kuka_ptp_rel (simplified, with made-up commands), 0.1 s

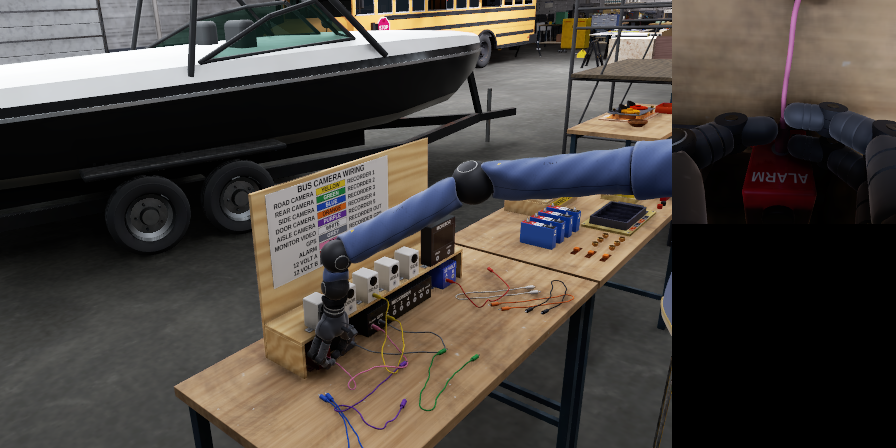R joints 81 23 -108 56 -63 -3 64, 990 -259 31, 13 -7 -99, 48 88 0, 6, tips 0 -17 157, 15 9 157, -15 14 159. Torso joints 907. Base. Camera 553 1134 1012, 26 -90 -35, -97 -26 -5

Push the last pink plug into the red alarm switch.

PTP_REL {A1 0.13, A2 0.18, A3 0.09, A4 0.51, A5 -0.13, A6 -0.19, A7 0.25}
GRIP(24.8)
SET_thumb({thumb_x 0.0, thumb_y -1.3, thumb_z 0.2})
SET_index({index_x 0.0, index_y 5.5, index_z 0.6})
